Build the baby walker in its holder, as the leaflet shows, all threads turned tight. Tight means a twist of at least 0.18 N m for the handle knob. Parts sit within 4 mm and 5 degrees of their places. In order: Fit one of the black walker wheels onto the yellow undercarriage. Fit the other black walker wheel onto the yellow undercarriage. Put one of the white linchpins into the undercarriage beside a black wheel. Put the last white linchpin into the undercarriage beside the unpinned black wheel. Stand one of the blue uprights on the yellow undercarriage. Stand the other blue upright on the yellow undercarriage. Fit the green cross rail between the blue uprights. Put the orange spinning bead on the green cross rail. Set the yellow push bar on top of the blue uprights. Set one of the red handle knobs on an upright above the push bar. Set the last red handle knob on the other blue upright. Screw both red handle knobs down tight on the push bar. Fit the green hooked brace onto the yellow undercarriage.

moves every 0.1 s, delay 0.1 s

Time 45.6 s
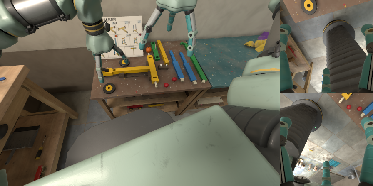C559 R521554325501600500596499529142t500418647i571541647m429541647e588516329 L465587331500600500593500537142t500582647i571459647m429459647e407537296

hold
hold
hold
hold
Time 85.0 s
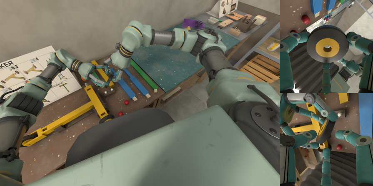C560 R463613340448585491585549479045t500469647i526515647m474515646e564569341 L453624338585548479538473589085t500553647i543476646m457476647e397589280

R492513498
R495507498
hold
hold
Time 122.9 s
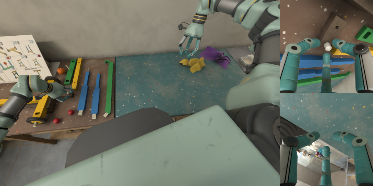C560 R566606376488594469598516509032t500475647i521512647m479512647e599544328 L379655335500594535413483546030t500523647i520489647m480489646e373597244

hold
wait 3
L499499499
hold
hold
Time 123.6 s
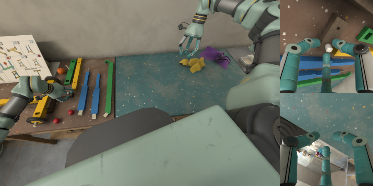C560 R566606376488594469598516509032t500475647i521512647m479512647e599544328 L379656335500594535413483546030t500523647i520489647m480489646e373597244

hold
Lt500495500i495503500m503502501
Lm504502501
Lt500494500i494503499m504502500
Lt500495499i495503499m506503499
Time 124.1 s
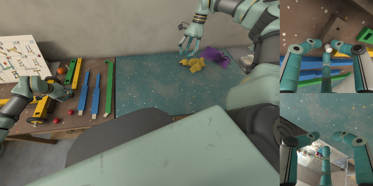C560 R566606376488594469598516509032t500475647i521512647m479512647e599544328 L378656335500594535413483546022t500518647i516491647m482490647e373597244

Lt500498499m503502498
Lt500496498i494504497m507504497
L500498499
L500495499m504503498
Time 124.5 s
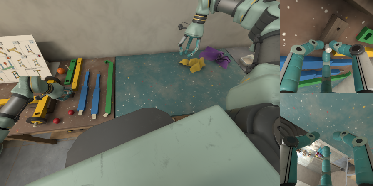C560 R566606376488594469598516509032t500475647i521512647m479512647e599544328 L378656335500594535413483546014t500515646i512494646m486492646e374597244

L500491499i498501499m502503499
L500485499i500499500m501503499
L500480498
L500476499t500498499m501503499
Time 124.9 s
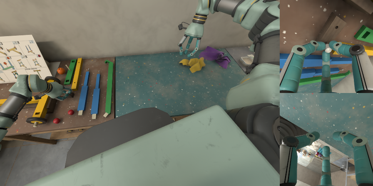C560 R566606376488594469598516509032t500475647i521512647m479512647e599544328 L378653335500594535413483546012t500515646i509494644m487491646e373596244

L500476499
L500479499
L500484499
L500490498
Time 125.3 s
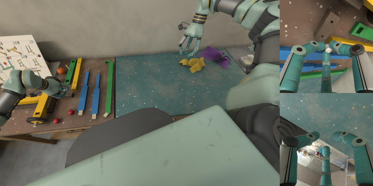C560 R566606376488594469598516509032t500475647i521512647m479512647e599544328 L378646335500594535413483546012t500515646i509494644m486492646e371593244

hold
hold
L500498499
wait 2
L496498494
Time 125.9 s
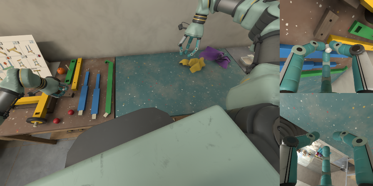C560 R566606376488594469598516509032t500475647i521512647m479512647e599544328 L378644335500594535413483546012t500515646i509494644m486492646e371592244

L493497487501500499500
L489497475502499498500
L488496462503498496500
L488496446504496495500
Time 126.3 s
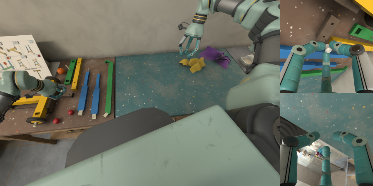C560 R566606375488594469598516509032t500475647i521512647m479512647e599544328 L376644331501593536413483546012t500515646i509494644m486492646e369591241

L491496433504495494500
L495497424504495493500
L497497419503495494500
L495495419502496496500
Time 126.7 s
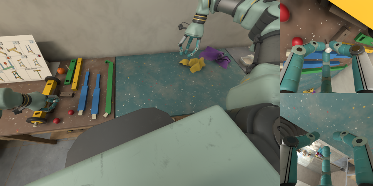C560 R566606376488594469598516509032t500475647i521512647m479512647e600544328 L374643311505591540409487540012t500515646i509494644m486492646e364590220

L490492423501497498500
L480488436499498501500
L469486450498498503500t500497499i500501500m501504499
L461486468497499505500
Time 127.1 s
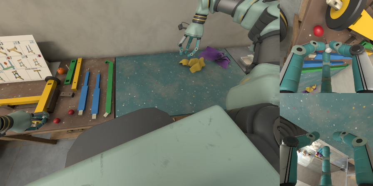C560 R566606376488594469598516509032t500475647i521512647m479512647e599544329 L370641288504591541408488537012t500515646i509494644m486492646e361577196

L458489481496500505500
L462494494497500505500m502503499
L470499500497500504500
L482503502
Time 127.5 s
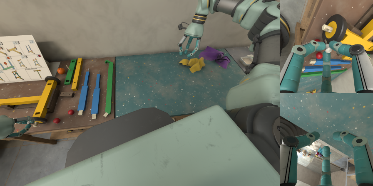C560 R566606376488594469598516509032t500475647i521512647m479512647e599544329 L357638282499592538408484537012t500515646i509495644m485492646e360566190

L491505501
hold
hold
hold
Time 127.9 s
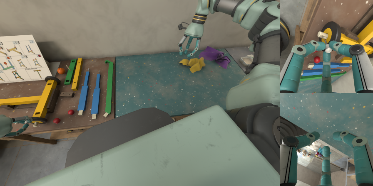C560 R566606376488594469598516509032t500475647i521512647m479512647e599544329 L353640282498593537409483537012t500515646i509495644m485492646e360569192

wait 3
L501499499
hold
hold
L501500499
L501501499t500498499m504502498
L500504498
L500506498501500500500
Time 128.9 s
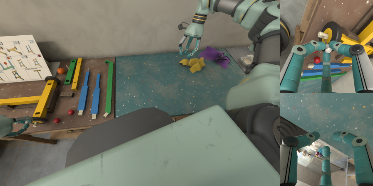C560 R566606376488594469598516509032t500475647i521512647m479512647e599544329 L354640282498593537409483537012t500515646i509495644m486492646e360569192

L500508498
L500508499
L500509499499500500500
L500511500497500499500
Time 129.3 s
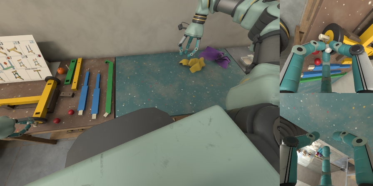C560 R566606376488594469598516509032t500475647i521512647m479512647e599544329 L353643282498593537409483537012t500515646i509495644m486492646e360570192

L501513501496500499500m502504499
L501513502496500499500
L500510502497500500500
L500507501
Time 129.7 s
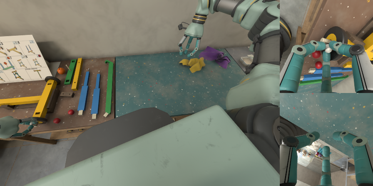C560 R566606376488594469598516509032t500475647i521512647m479512647e599544329 L353647283499594534408486537012t500515646i509495644m486492646e360574194

hold
hold
hold
hold
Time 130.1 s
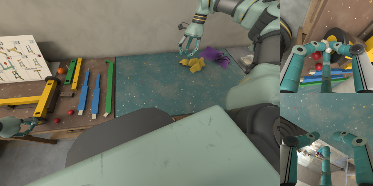C560 R566606376488594469598516509032t500475647i521512647m479512647e599544329 L353649283499594533408486538011t500515646i508495644m486492646e360576195

Lt500499500m501501500
Lt500499500i500500501m501500500
Lt500502500i502499500m499499500
Lt500503499i503498500m497499499
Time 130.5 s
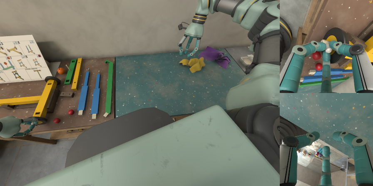C560 R566606376488594469598516509032t500475647i521512647m479512647e599544329 L353649283499595533408486538012t500515646i508495644m485492647e360576195

Lt500504500i505497501m496498500
Lt500503500
L501499499m496499500
Li505497502m496499500
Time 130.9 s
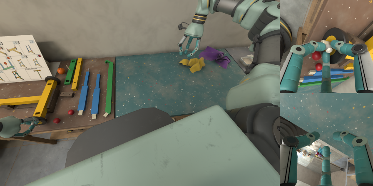C560 R566606376488594469598516509032t500475647i521512647m479512647e599544329 L353649283499594533408486538017t500519646i509495643m483490646e361576195

Lt500501500i506497502
Lt500501500
Li501500500m498500501
Li499501499
hold
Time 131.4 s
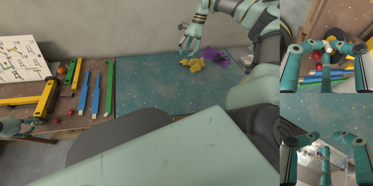C560 R566606376488594469598516509032t500475647i521512647m479512647e599544329 L353649283499594533408486538023t500520646i514492644m481489646e361576195

hold
Li499500500
L501499500
L502499500m499501500
L503499500
L504499500t500500501
Lm499501501
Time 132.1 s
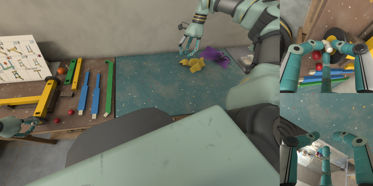C560 R566606376488594469598516509032t500475647i521512647m479512647e599544329 L354649283499594533408486538022t500520646i513493644m481489646e361576195

L503499499
hold
hold
hold
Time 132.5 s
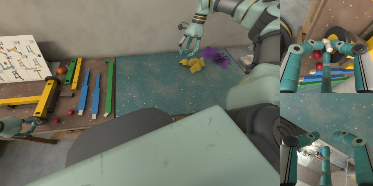C560 R566606376488594469598516509032t500475647i521512647m479512647e599544329 L355649283499594533408486538021t500520647i513493644m481490647e361576195

L499499499t500500499
L497499499m499500500
L496499499
L496498499
L497499499m499501499
